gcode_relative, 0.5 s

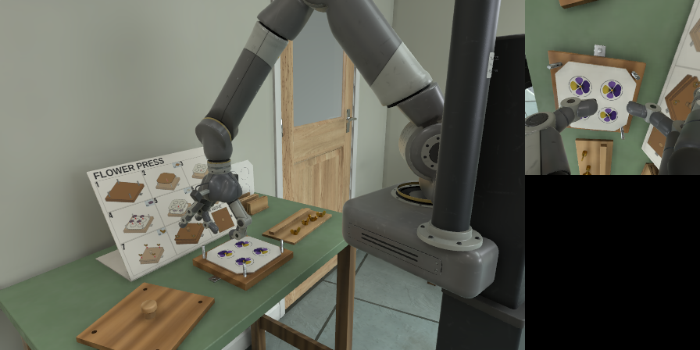R 456 277 885, 1 0 -100, 95 32 1, 43, tips 0 -34 157, 30 125 157, 0 32 160, -30 125 157. Base. Camera -293 671 1279, 79 -55 -27, -58 -81 -3

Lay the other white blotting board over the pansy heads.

G91 G1 X0.3 Y-0.5 Z1.2 A0.0 B0.0 C0.0 S49.8
M100 (thumb) 0.0 -6.5 7.9
M100 (index) 0.0 -5.0 4.0
M100 (middle) 0.0 5.9 6.1
M100 (ring) 0.0 -5.4 3.8
